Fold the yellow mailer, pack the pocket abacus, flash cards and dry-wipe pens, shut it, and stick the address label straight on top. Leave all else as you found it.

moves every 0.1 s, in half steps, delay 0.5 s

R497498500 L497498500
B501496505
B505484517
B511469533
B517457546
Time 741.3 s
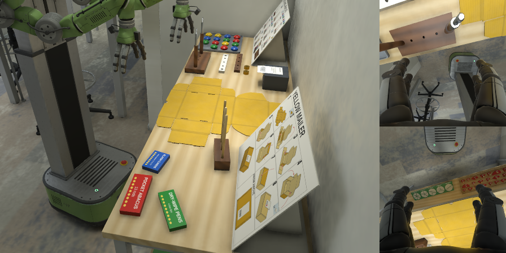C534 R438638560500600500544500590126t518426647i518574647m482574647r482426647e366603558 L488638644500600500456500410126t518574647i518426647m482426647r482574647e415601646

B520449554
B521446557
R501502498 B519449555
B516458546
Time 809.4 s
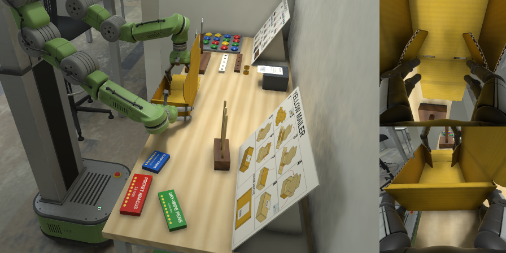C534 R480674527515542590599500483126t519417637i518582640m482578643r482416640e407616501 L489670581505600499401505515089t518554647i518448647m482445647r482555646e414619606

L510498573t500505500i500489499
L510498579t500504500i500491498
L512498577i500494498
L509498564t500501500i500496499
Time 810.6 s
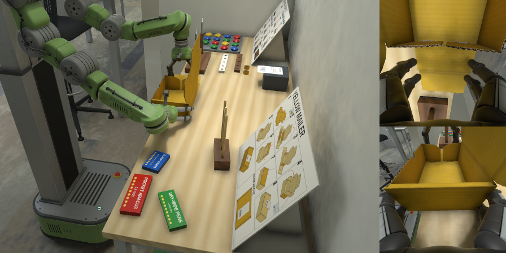C534 R481674527515542590599500483126t519417637i518582641m482578643r482416640e407616501 L491669593506600498401506516097t519556646i518443646m482445647r482555646e413619611

L498498503
hold
hold
L498498506500504500500t500499500i500501500m500501500r500499500
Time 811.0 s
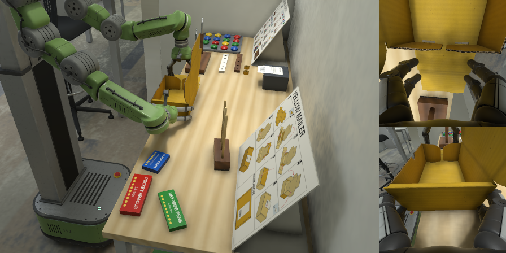C534 R480674527515542590599500483126t519416638i518582640m482578643r482416640e407616501 L491669593506600499401506516095t519556646i518445646m482445647r482555646e413619611

L495496529499526502500t500494500i500507500m500506500r500493500
L491492554496552505500t500488500i500512500m500512500r500488500
L488492569494564505500t500489500i500513500m500512500r500488500
L488492571495566504500t500493500i500511500m500511500r500489500
L488496569498566503500t500496500i500505500m500505500r500495500
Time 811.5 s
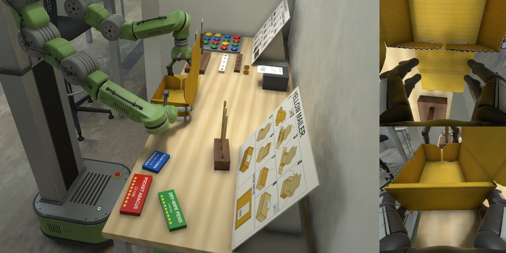C534 R480674527515542590599500483126t519416638i518582640m482578643r482416640e407616501 L490669594506600499402506517094t519555646i518445646m482445647r482555646e413619611

L485500566502566501500t500496500i500503500m500504500r500496500
L482504567503566500500t500500501i500507500m500507500r500493500
L480506565504566498500t500491499i500520497m500520497r500480497
L482506567507566498500t500498500i500502500m500502500r500498500
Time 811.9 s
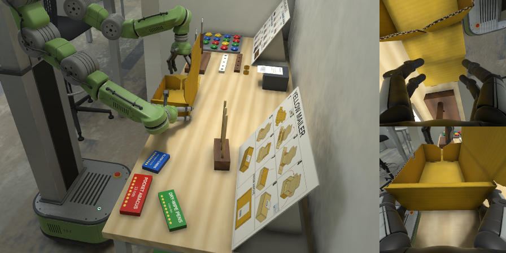C534 R480674527515542590599500484126t519416638i518582640m482578643r482416640e407616501 L488667608501600493420505560067t519543646i518460646m482460647r482540646e412620615

L480508565507566498500t500499500i500494501m500494501r500506501
L481510564505568496500
L481514561504566498500
L485532552504552498500
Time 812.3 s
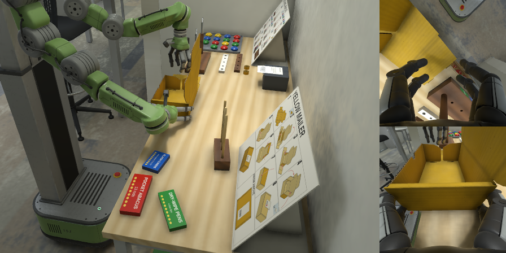C534 R480674527515542590599500484126t519416638i518582640m482578643r482416640e407616501 L485668620499600495452504588055t519539647i518468646m482468646r482532646e411622619

L487554540504538498500
L493578522503520500500
L497594508
L499604502501500498500
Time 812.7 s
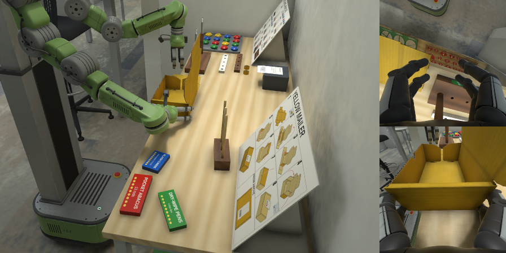C534 R480674527515542590599500484126t519416638i518582640m482578643r482416640e407616501 L481670633500600498498502600059t519538647i518463647m482463647r482537647e408626622

L499596494
L495556471
L490510447
L490468447
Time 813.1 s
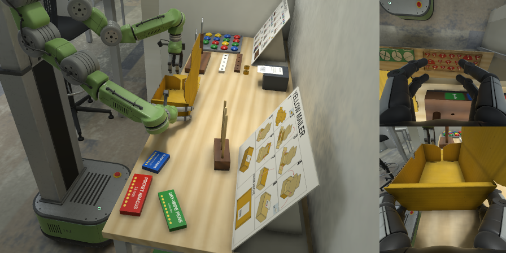C534 R480674527515542590599500484126t519416638i518582640m482578643r482416640e407616501 L480685639499600500516501599059t519538647i518462647m482463647r482537647e406632622

L493442460
L497430470m500499499
L499430472
L503430470
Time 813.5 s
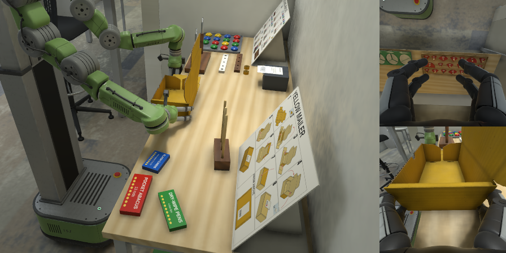C534 R481674527515542590599500484126t519416638i518582640m482578643r482416640e407616501 L479697634500600500516500599059t519538647i518462647m482463647r482537647e403634621

L508432466
Rt499515506i500473510m500455507r500551510 L518440461
L527448455
L533454450
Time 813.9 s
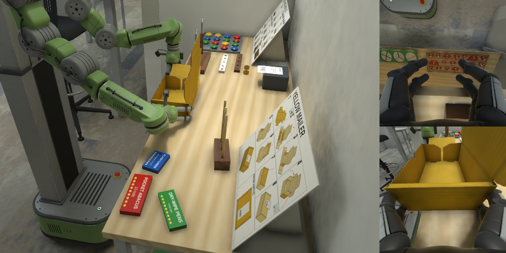C534 R481674527515542590599500484126t519416638i518582640m482578643r482416640e407616501 L478684627501600500516500599059t519538647i518462647m482462646r482537647e401632619

L536458447
L536460447
L533460447
L527458448491500498500m500499501
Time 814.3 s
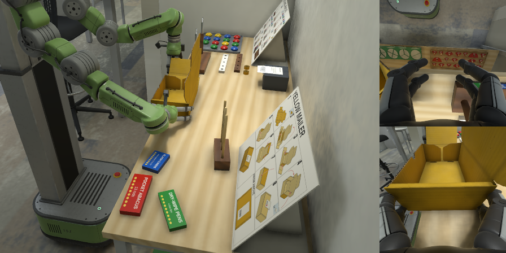C534 R481674527515542590599500483126t518416638i518582640m482578643r482416640e407616501 L481672618501600500516500599059t519538647i518462647m482462646r482537647e406627618

L520454447484502498500
L507452448477502497500
L499452446475500496500
L491466446480500497500
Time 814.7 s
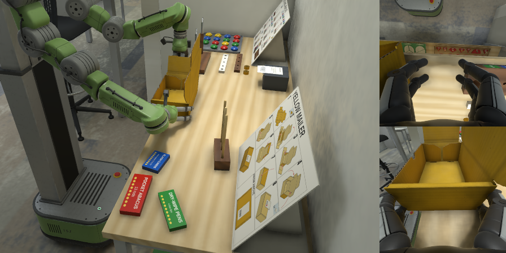C534 R481674527515542590599500483126t518416638i518582640m482578643r482416640e407616501 L489663607500600500516500599059t519538647i518462647m482462646r482537647e415621614

L490482444486500499500
L491504443494500501500
L491522446506500502500i500498500m500500499
L492540454519500502500i500496500
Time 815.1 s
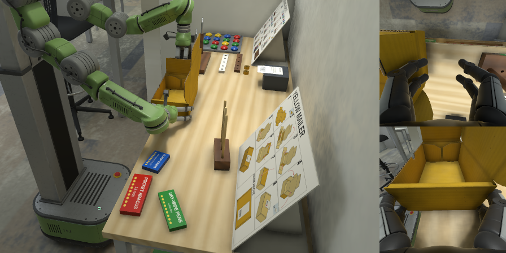C534 R481674527515542590599500483126t518416638i518582640m482578643r482416640e407616501 L491654595502599486517513598059t519538647i518463647m482462647r482537647e417616613

L494550462526500502500
L495558476523500503500i500493500m500499500
L497560490516500502500
L498556499510500500500i500495501
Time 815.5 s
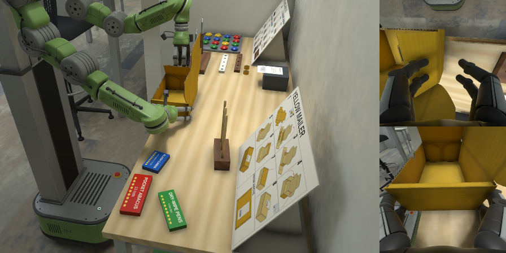C534 R481674527515542590599500483126t518416638i518582640m482578643r482416640e407616501 L489653584502599483517517597056t519538647i518466646m482464647r482537647e416616610

L499550504i500499501
L500542510i500502500
L500536513i500503500
L500522507i500503500m500501501
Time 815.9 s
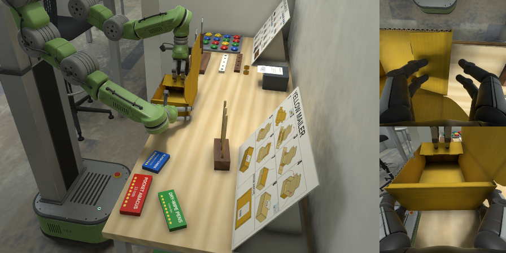C534 R481674527515542590599500483126t518416638i518582640m482578643r482416640e407616501 L488666578500600499517501599061t519538647i518460646m482462646r482537647e418618605

L499508504i500503500m500501500
Li500503500
hold
Lt500497500i500501500m500501500r500497500
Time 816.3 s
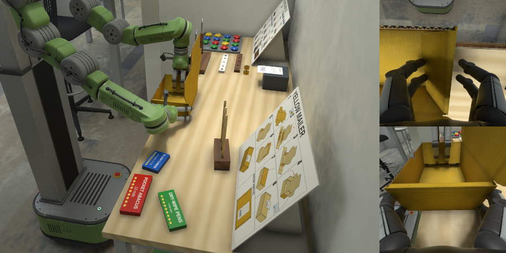C534 R481674527515542590599500483126t518416638i518582640m482578643r482416640e407616501 L489674580500600500517500599062t519538647i518460646m482461646r482537647e417622605

Lt500495500i500500501m500500501r500495500
Lt500495500i500499500m500500501r500495500
Lt500495500i500501500m500501500r500495500
Lt500495500i500501500m500500499r500494500
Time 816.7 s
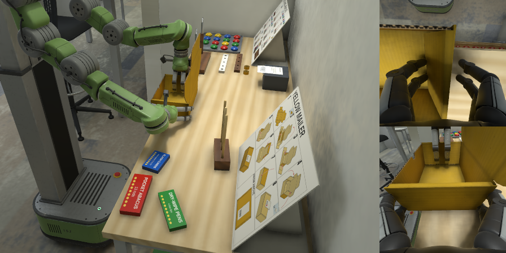C534 R481674527515542590599500483126t518416638i518582640m482578643r482416640e407616501 L489675580500600500517500599060t519538647i518461647m482461646r482537647e417622606

Rt501515506i500474510m500454507 Lt500495500i500501500r500494500
Lt500495500r500494500
Lt500495500r500494500
Lt500495500r500494500
Lt500495500r500494500
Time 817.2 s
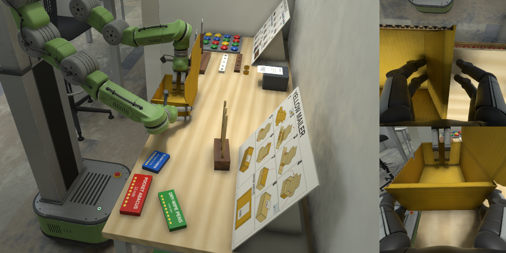C534 R481674527515542590599500483126t518416638i518582640m482578643r482416640e407616501 L489675580500600500517500599055t519532647i518460647m482460647r482532647e416622606

Lt500495500r500494500
Lt500495500r500494500
Lt500495500r500494500
Lt500495500r500494500
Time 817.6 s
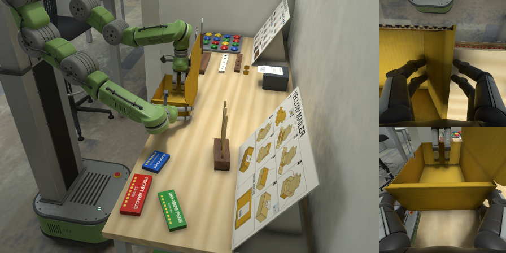C534 R480674527515542590599500483126t519416638i518583640m482578643r482416640e407616501 L489675580500600500517500599048t519524647i518460647m482460646r482523647e416622606

Lt500495500r500499500
Lt500499500m500501501r500497499
Lt500489495i500519497m500519498r500481492
Lt500478489i500536490m500536491r500467482
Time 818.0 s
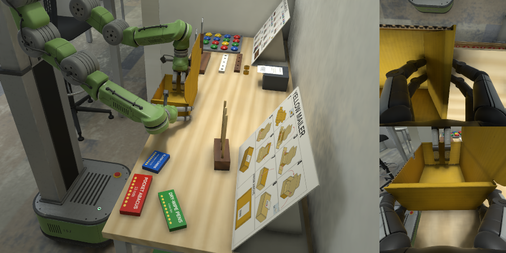C534 R480674527515542590599500483126t519416638i518583640m482578643r482416640e407616501 L489675580500600500517500599041t519518647i518460647m482460646r482517647e416622606

Lt500472483i500544483m500544483r500459472
Li500530488m500530488
Rt500515506i500469511m500455507r500549510 Lt500478487i500527488m500527488r500464476
Lt500477488r500465477
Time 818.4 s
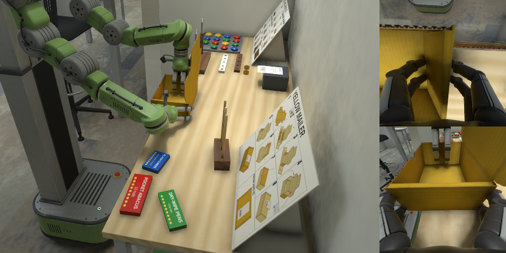C534 R481674527515542590599500483126t519416638i518583640m482578643r482416640e407616501 L489675580500600500516500599035t519514646i518463647m482463647r482514647e416623606

L500494490
L499494492r500464476
Li500525488m500524488r500465475
L499494492
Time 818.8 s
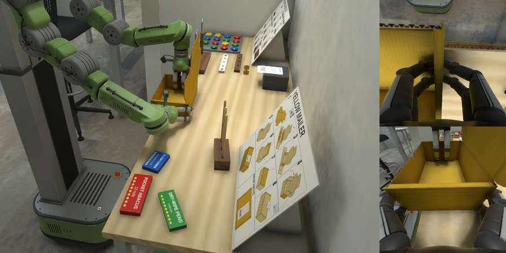C534 R480674527515542590599500484126t519416637i518583640m482578643r482416640e407616501 L489675582500600501516499599003t519505642i518486641m482485641r482505643e416623606

L499492492
hold
Li500526487m500525487
L499494492
L500492493
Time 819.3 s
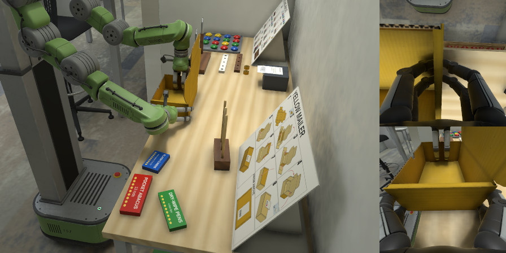C534 R480674527515542590599500484126t519416637i518583640m482578643r482416640e407616501 L489675582500600501516499599003t519504644i518485642m482485642r482504644e416623606

hold
hold
hold
hold
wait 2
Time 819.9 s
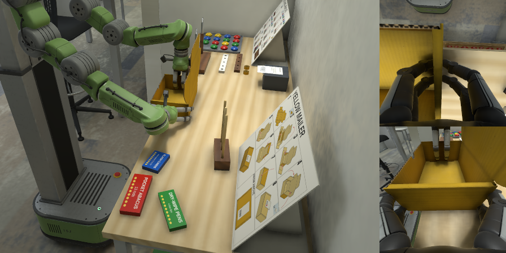C534 R480674527515541590599500484126t519416637i518583640m482578643r482416640e407616501 L489675582500600501516499599003t519504644i518485642m482485642r482503644e416622606

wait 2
L500500493
L500506493
L499508494
L498508493
L499510492
hold
Li500524488m500524488
hold
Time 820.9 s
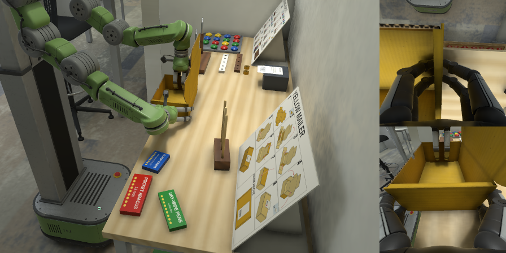C534 R480674527515542590599500483126t519416637i518583640m482578643r482416640e407616501 L489676582500600501516499599003t519504644i518485642m482484642r482503644e416623606

Rt500511505i500477509m500466508r500537510
Rt500504502i500493504m500489504r500512505 L499508494
Rt500499500i500501500m500501500r500499500 L500506497
Rt500499499m500501500r500499499 L498504499500500500500
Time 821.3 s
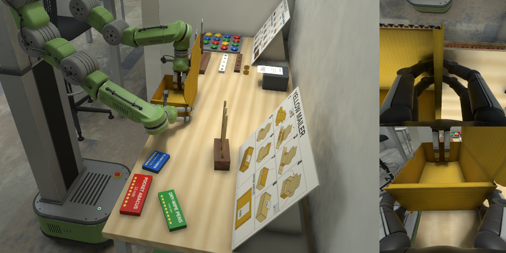C534 R480674527515542590599500483126t519416637i518583640m482578643r482416640e407616501 L489676582501600501516499599003t519503644i518485642m482484642r482503644e417623606

Rt500499499i500499500m500501501r500499499 L500502500
Rt500499499i500499500m500500501r500499499
R496502499t500494495i500503497m500503499r500494496 Li500526487m500526487
R491492466t500487491i500512493m500512492r500485491
R485482431t500488492i500514491m500518486r500487492
R485474411t500493496i500508495m500517487r500494496
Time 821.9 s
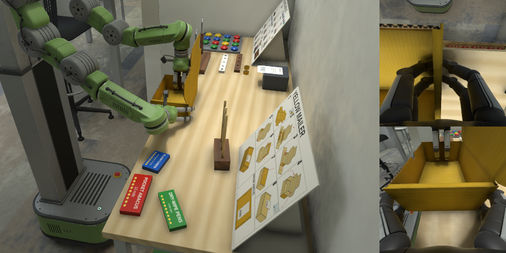C534 R480675527515542589599500483126t519413635i518588638m482582642r482413638e407616501 L489676582500600501517499599003t519503643i518484642m482484642r482502644e416623606

R482474411498500499500t500497499m500508494
R480466427485496496500t500500501m500505497
R475458448471492495500m500503498 L498502499
R472452468458488493500 L504502495
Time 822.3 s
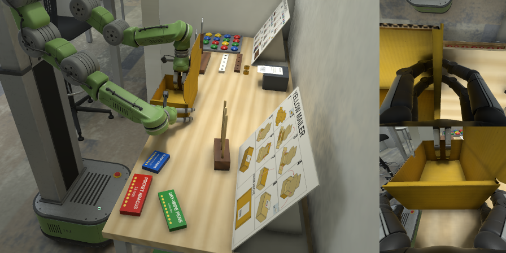C534 R479673520515542589599500484126t519403629i518598631m482592635r482401631e408615498 L489676582500600501517499599003t519502643i518484642m482483643r482502644e416623606

R470450480452488491500 L511502489
R470448487450486490500 L515502484500502500500
R470448487449486491500 L516502482r500468477
R471448485449486491500 L516502482
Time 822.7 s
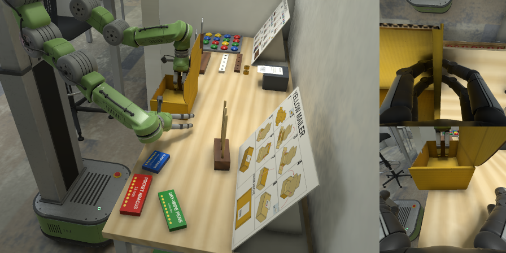C534 R476668506514548587599497485126t519401628i518600630m482599631r482402631e405610493 L489676582500600501517499599003t519502643i518484642m482483643r482502644e416623606

R471448485450486492500 L515502484500502497500
R468448486450486492500 L509502489
R470452487453486492500
R479468494469490494500
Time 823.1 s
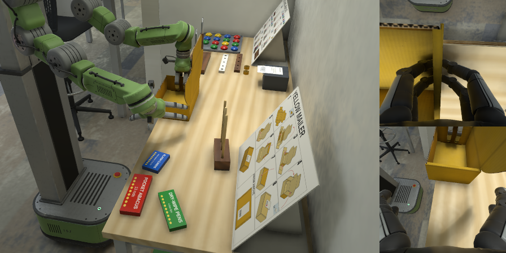C534 R469659500512574566599487496126t519402629i518600630m482599631r482402631e395607502 L492676579500600501517499598003t519502643i518484642m482483643r482502644e420621604

R493486500
hold
hold
hold
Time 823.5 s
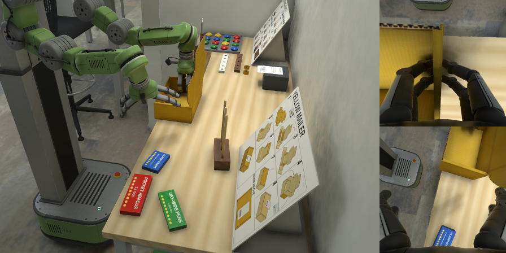C534 R463649496513592537598482510126t519402629i518600630m482599631r482402631e387606509 L494676576501600501518499598003t519502643i518484642m482483643r482502644e422621603

hold
R496498502
R493496502
R493494502
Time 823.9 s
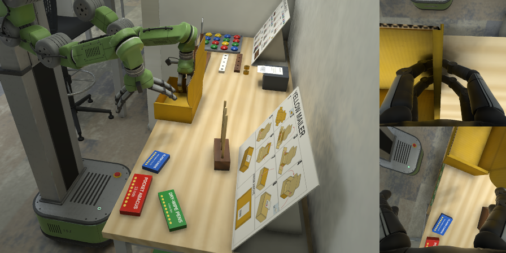C534 R461646495513595529597482515126t519402629i518600630m482599631r482402631e386605510 L494676576501600501518499598003t519502643i518484642m482483643r482502644e422621603

hold
Lt500480487m500528486
hold
hold
Rt500501501i500499501m500500501r500499500
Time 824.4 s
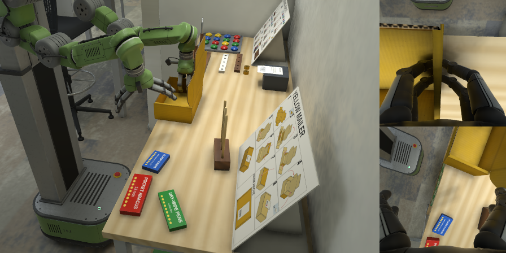C534 R461646495513595529597482515126t519402629i518600630m482599631r482402631e385605511 L494676576501600501518499598003t519502643i518484642m482483643r482502644e422621603

Rt500506505i500493505m500494504r500505504
Rt500514512i500484511m500485511r500515511
Rt500521515i500478514m500478514r500522514
Rt500518511i500481511m500481511r500519511
hold
Rt500504502
hold
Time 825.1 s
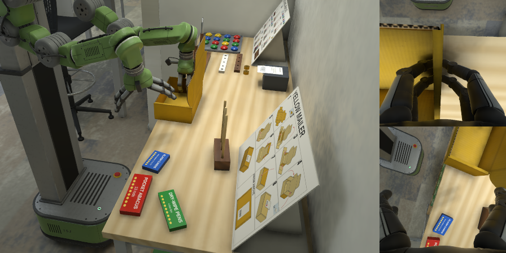C534 R461646495513595529597482515126t519405633i518596633m482596633r482404633e385605511 L494676576501600501518499598003t519502643i518484642m482483643r482502644e422621603

hold
B503498500
B512494500
R500500500 B525489499
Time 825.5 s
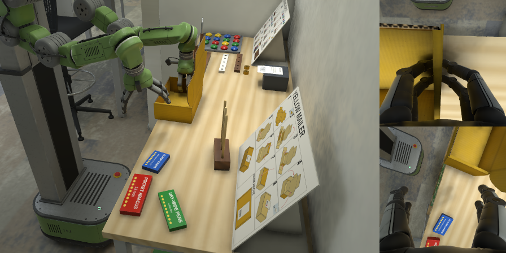C534 R461646495513595529597482515126t519426646i518575646m482575646r482425646e385605511 L494676576501600501518499598003t519502643i518484642m482483643r482502644e422621603

B534485499
B535484500
B527487500
B514493500
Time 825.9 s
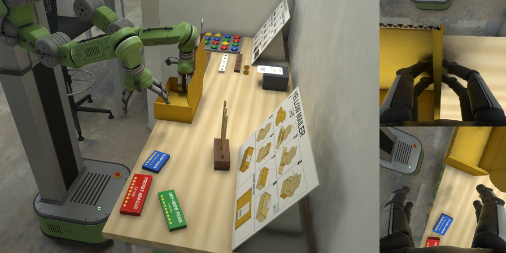C534 R461645495513595529597482515126t519426647i518574646m482575646r482425646e387605509 L495676576501600501519499598003t519502643i518484642m482483643r482502644e424621602

hold
hold
hold
Lt500481488i500527486m500528485
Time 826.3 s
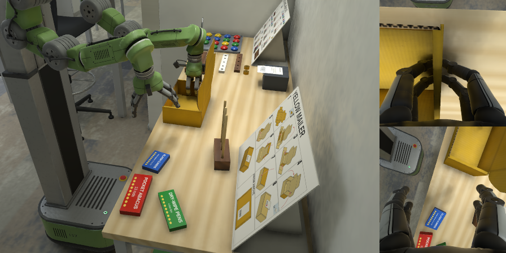C534 R474646486513595529597482515126t519426647i518574646m482575646r482425646e399605501 L508676567501600501519499598003t519502643i518484642m482483643r482502644e436620593

hold
hold
hold
hold
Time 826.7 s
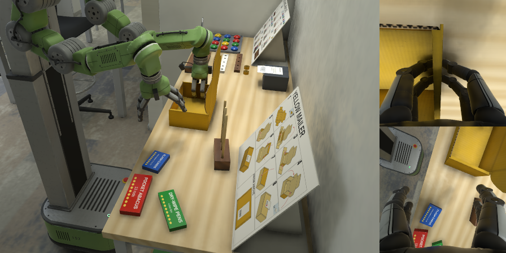C534 R473645486514595529597481515126t519426647i518574646m482575646r482425646e399605501 L507675567501600501518499598003t519502643i518483642m482483643r482502644e436621593

hold
L495502504
L500498500t500489494i500516494m500517493r500481489
L500498497500502500500t500499500i500502500m500502500r500498500
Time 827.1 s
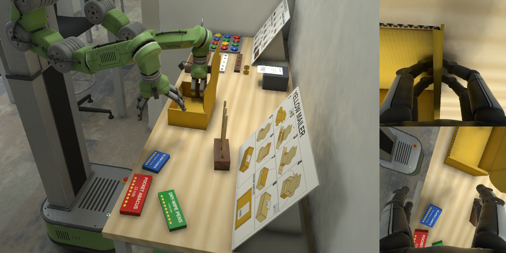C534 R475646485513595529597482515126t519426647i518574646m482575646r482425646e400605500 L509676565501600501519499598003t519502643i518484642m482483643r482502644e436620592

L501498496t500501500i500499500m500499500r500501500
L499500494497502500500t500501499i500499500m500499500r500501499
L498500493t500501499i500499500m500499500r500501499
L496498495499502502500t500502500i500498500m500498500r500501500
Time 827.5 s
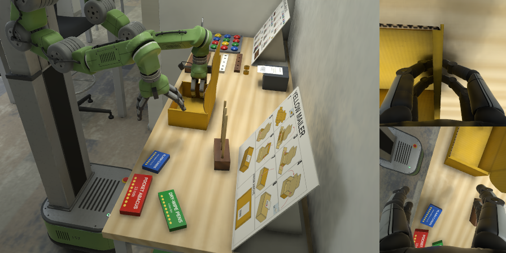C534 R475645485513595529597482515126t519426647i518574646m482575646r482425646e399605500 L509676566501600501519499598003t519502643i518483642m482483643r482502644e437620592

L498486496t500502500i500498500m500498500r500501500
L498464499r500501500
L499444502m500501500
L499436502i500502500m500502500
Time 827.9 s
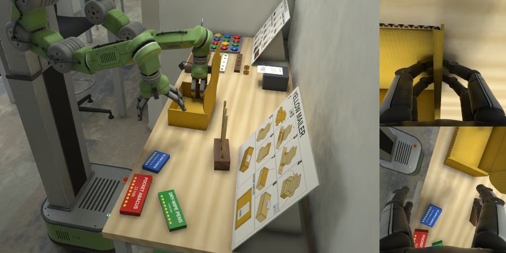C534 R475646485513595529597482515126t519426647i518574646m482575646r482425646e399605500 L509675565501600500520500598007t519505644i518481643m482481643r482504645e437620592

L497436500t500501500i500503500m500503500
L497436500t500506501i500501501m500502501r500505500
L499448502t500507501i500501501m500502501r500506500
L499472502t500506502i500501502m500501502r500509502
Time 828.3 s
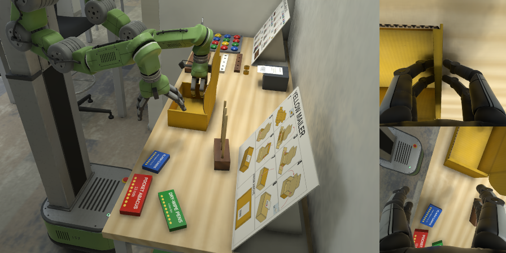C534 R475646485513595529597482515126t519426647i518574646m482575646r482425646e399605500 L509671564500600500521500598011t519507644i518479643m482479643r482506645e437618592

L499492502t500505502i500501502r500508502
hold
Lm500500501
Lt500496500i500502501m500502501r500495500
